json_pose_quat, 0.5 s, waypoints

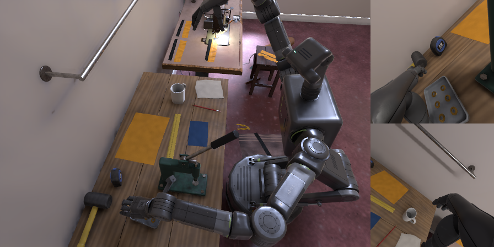R 486 -196 461, 0 0 -100, 100 0 0, 96, tips 15 -12 123, 21 106 124, 4 106 125, -13 107 122, -28 104 102. L 646 455 48, 0 0 -100, -98 18 0, 96, tips 15 36 107, 21 -129 108, 4 -129 109, -13 -130 106, -30 -123 86. Camera 432 693 932, 12 -61 -78, -99 -16 -2
{"right": {"position": [0.486, -0.196, 0.461], "rotation": [0.001, -0.707, -0.707, 0.001], "gripper": 0.096, "thumb": [0.015, -0.012, 0.123], "index": [0.021, 0.106, 0.124], "middle": [0.004, 0.106, 0.125], "ring": [-0.013, 0.107, 0.122], "little": [-0.028, 0.104, 0.102]}, "left": {"position": [0.646, 0.455, 0.048], "rotation": [0.001, 0.642, -0.767, 0.000], "gripper": 0.096, "thumb": [0.015, 0.036, 0.107], "index": [0.021, -0.129, 0.108], "middle": [0.004, -0.129, 0.109], "ring": [-0.013, -0.130, 0.106], "little": [-0.030, -0.123, 0.086]}}

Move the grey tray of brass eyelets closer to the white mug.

{"right": {"rotation": [0.001, -0.707, -0.707, 0.000]}, "left": {"position": [0.646, 0.457, 0.014], "thumb": [0.015, 0.027, 0.114], "index": [0.021, -0.121, 0.114], "middle": [0.004, -0.123, 0.114], "ring": [-0.013, -0.125, 0.109], "little": [-0.029, -0.120, 0.089]}}
